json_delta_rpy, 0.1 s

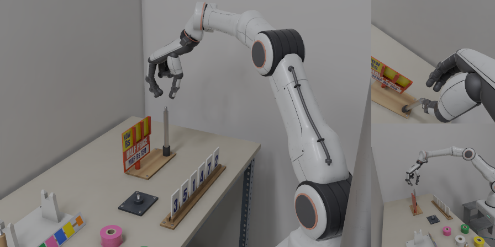R 775 -216 251, -1 1 -100, 96 30 -1, 30, tips 21 41 176, 34 92 178, 9 93 178, -14 57 94, -30 55 85. Base. Camera -256 761 771, 63 -66 -41, -72 -69 1

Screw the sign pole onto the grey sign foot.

{"arm": {"position": {"x": 0.6, "y": -1.4, "z": -4.3}, "grip": 0.23}}
